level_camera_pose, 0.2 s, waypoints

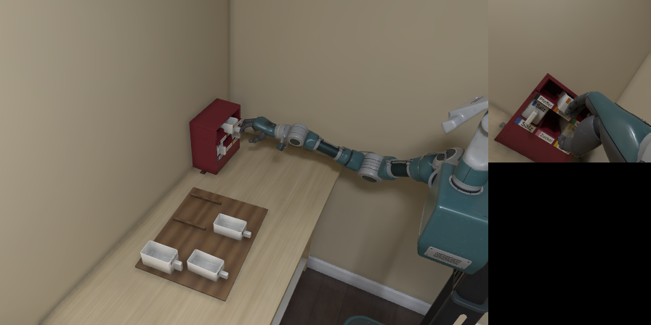R 33 874 1255, -63 71 31, -63 -71 32, 40, tips 15 19 124, 24 74 125, 6 74 125, -10 40 66, -21 39 60. Base. Camera 1050, 2 63 78, 100 -2 0
R508718564437571531437429532040t500500500i500500500m500500500r500500500l500500500 B500500500

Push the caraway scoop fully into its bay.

R500719568436570532437429531040i501500500m500500501r500500499 B500501500
